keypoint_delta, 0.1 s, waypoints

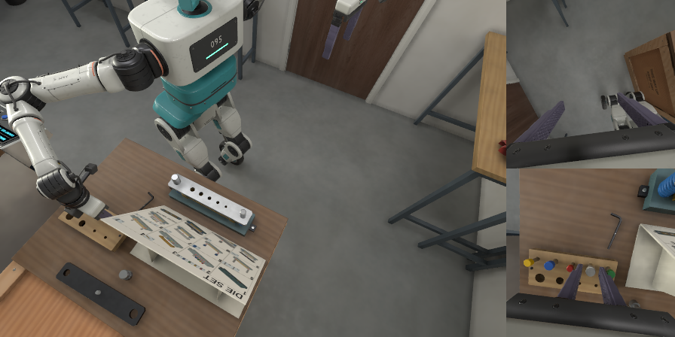R -465 845 265, 0 100 0, 89 0 -46, 40. L 314 565 805, 0 100 0, -64 0 -76, 128. Base. Camera 910, 3 88 48, 100 -4 0

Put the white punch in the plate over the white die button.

R500500500535499482465499519 L500500500 B500500500
